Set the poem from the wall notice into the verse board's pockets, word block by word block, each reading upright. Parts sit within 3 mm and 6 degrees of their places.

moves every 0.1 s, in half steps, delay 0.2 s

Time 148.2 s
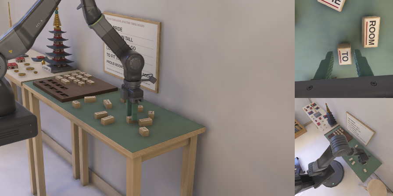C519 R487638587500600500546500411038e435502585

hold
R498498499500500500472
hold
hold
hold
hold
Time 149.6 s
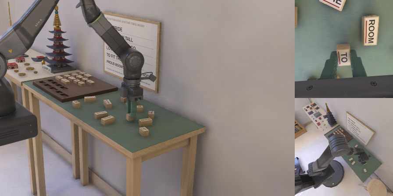C519 R486635587500600500546500411023e434501585

R423472578500488500500
R414484588500476500500
R414490589500466500500
R414492588500462500500
R414494588502460501500
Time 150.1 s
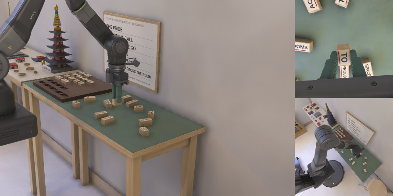C519 R468627606500600500558500418023e418492592

R414496588502458501500
R414496588501458502500
R414496589499458502500
R414496589500458500500
R414498588502458501500
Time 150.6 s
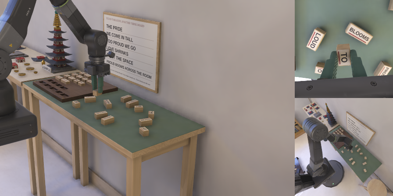C519 R444625630500600500584500446023e403489604

R414498588502458501500
R416500588502458501500
R416500588501458502500
R416500588501458502500
R414502588500458500500
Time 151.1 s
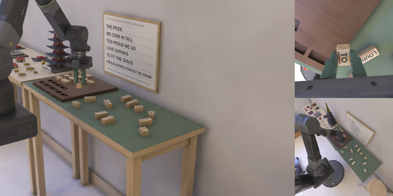C519 R421625655501600500599499483023e388489615

R414504588500458500500
R416504588502458501500
R416504588501458502500
R417504586501458502500
R420506583502460501500
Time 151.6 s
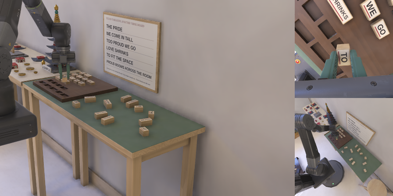C519 R397626680501600500597499523023e374494626

R426506576502460501500
R438506563500464500500
R453508547500468500500
R468510530502478501500
R483508516502488501500
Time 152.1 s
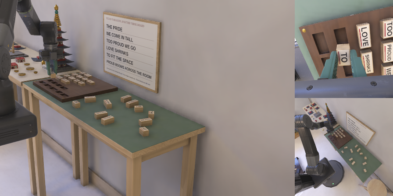C519 R377628701501600499582500557023e362503637

R494504505502494501500
R498500499
hold
hold
hold
hold
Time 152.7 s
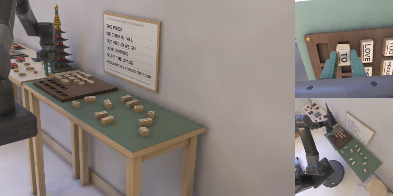C519 R374630704500600500577500564023e359506640

R504498495
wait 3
R501500498
R501504498
R500508500498498499500
R500508500
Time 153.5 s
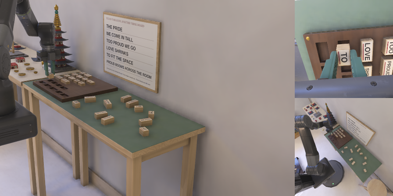C519 R374630704500600500577500564023e360506640

R500508500
R501508498
R501508498
R501508496
R499510498
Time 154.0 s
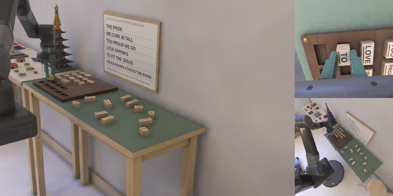C519 R374633704501600499576500565023e360508641

R499510498
R501508498
R501508498
hold
R499500498
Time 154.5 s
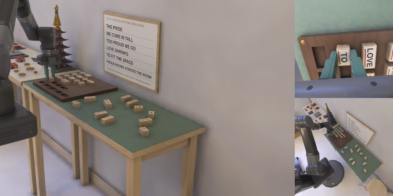C519 R375636704501600499576500565023e359510643

hold
hold
R501498498500500500515
hold
hold
hold
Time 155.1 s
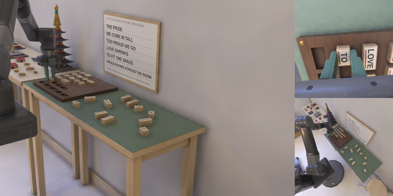C519 R375637704501600499576500565023e359510643

hold
hold
R501486496
R504472493
R521464471
R543464446500502500500
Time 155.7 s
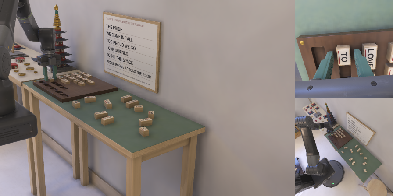C519 R375636704501600499576500565038e360509643

R566472423502504501500
R579484408500504500500
R583490399500504500500
R584492397500504500500
R586492398500504500500
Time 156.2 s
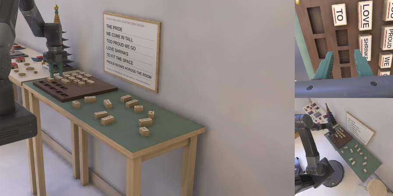C519 R388629688500600500578500563038e367499632

R585494400498504499500
R585494400499506498500
R585494400
R586496398500504500500
R586496398500506500500
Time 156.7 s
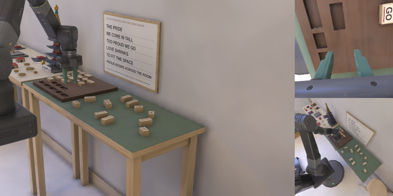C519 R412627660500600500580500560038e382491620

R585496400
R585498400499504498500
R586500398498506499500
R586500398
R585500400501504498500
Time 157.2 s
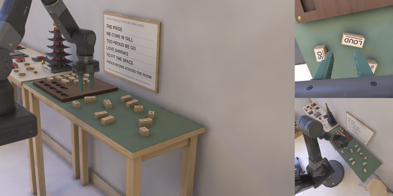C519 R436626633500600500583500556038e397488607

R585500400499504498500
R587500400498504499500
R587502400498506499500
R587504400
R587504400499504498500
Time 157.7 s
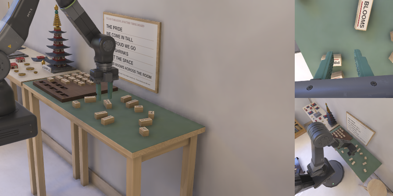C519 R459627605500600500585500553038e413489593

R585504400501506498500
R585504400
R582504403498504499500
R576504412498506499500
R562506429
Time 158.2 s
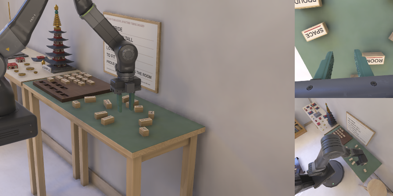C519 R483628578500600501587500549038e428495578

R548506443498502499500
R531506463498502499500
R516506480
R507504492501502498500
R501500498
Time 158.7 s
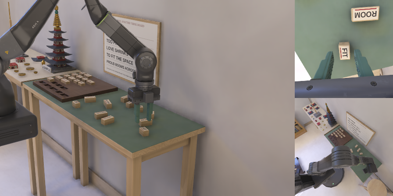C519 R499630559499600500589501546038e438502568

hold
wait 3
R498498501
R495498503
hold
R498498501
